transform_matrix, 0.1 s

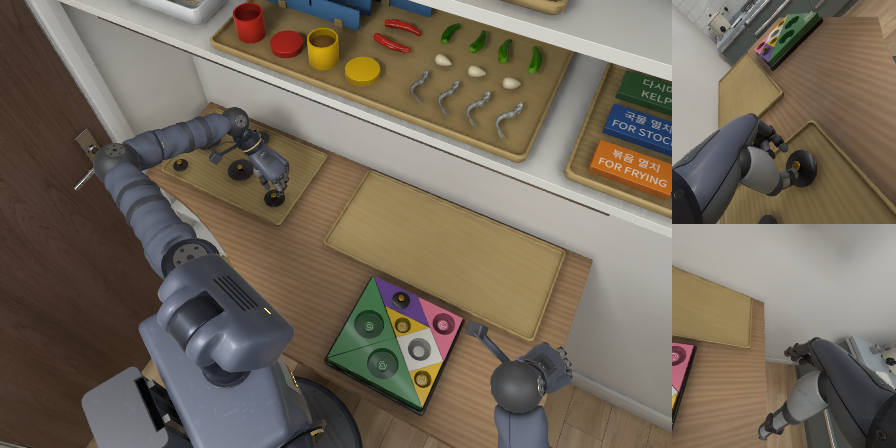R 492 -260 1077, 0 0 -100, 100 0 0, 96, tips 15 -12 123, 21 106 124, 4 106 125, -13 107 122, -28 104 102. L 356 497 879, 0 0 -100, -34 94 0, 15, tips 15 -26 125, 15 -68 125, 6 -43 74, -10 -41 66, -21 -39 60. Base. Camera 91 -295 2043, 26 44 -86, 84 -55 -3
right matrix: 0.000 1.000 0.000 0.492 1.000 0.000 0.000 -0.260 0.000 0.000 -1.000 1.077; gripper: 0.096; thumb: 0.015 -0.012 0.123; index: 0.021 0.106 0.124; middle: 0.004 0.106 0.125; ring: -0.013 0.107 0.122; little: -0.028 0.104 0.102
left matrix: -0.939 -0.344 -0.004 0.356 -0.344 0.939 -0.005 0.497 0.006 -0.003 -1.000 0.879; gripper: 0.015; thumb: 0.015 -0.026 0.125; index: 0.015 -0.068 0.125; middle: 0.006 -0.043 0.074; ring: -0.010 -0.041 0.066; little: -0.021 -0.039 0.060
base: 0.000 0.000 0.000

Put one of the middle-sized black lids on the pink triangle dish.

left matrix: -0.939 -0.343 -0.007 0.355 -0.343 0.939 0.000 0.501 0.006 0.003 -1.000 0.878; gripper: 0.014; middle: 0.006 -0.043 0.075
